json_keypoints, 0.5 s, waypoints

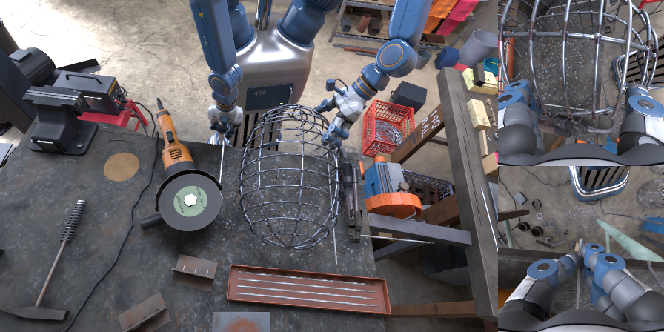R 339 -205 43, 0 0 -100, 26 97 0, 0, tips 0 -11 115, 15 9 120, -16 9 120. L 483 48 195, 7 -52 -85, -96 20 -20, 115, tips 0 70 116, 15 -69 117, -15 -68 117. Camera 876 -309 739, -47 18 -86, 23 97 8
{"right": {"points": [339.3, -204.7, 163.0, 336.4, -214.4, 43.0, 341.7, -195.1, 43.0], "thumb": [0.0, -11.0, 114.5], "index": [15.1, 9.1, 120.1], "middle": [-15.5, 9.0, 120.1]}, "left": {"points": [475.1, 110.4, 297.0, 418.9, 60.9, 181.6, 548.1, 34.7, 208.4], "thumb": [0.0, 70.3, 116.3], "index": [15.4, -68.6, 117.5], "middle": [-15.0, -68.2, 117.4]}}

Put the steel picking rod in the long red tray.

{"right": {"points": [315.6, -211.4, 218.3, 317.1, -221.8, 98.3, 320.3, -202.0, 98.3], "thumb": [0.0, 7.7, 99.7], "index": [15.0, -11.7, 106.6], "middle": [-14.9, -11.1, 107.6]}, "left": {"points": [474.4, 110.3, 297.3, 418.3, 60.9, 181.9, 547.5, 34.6, 208.7], "thumb": [0.0, 70.2, 116.4], "index": [15.9, -69.3, 117.5], "middle": [-15.1, -68.3, 117.3]}}
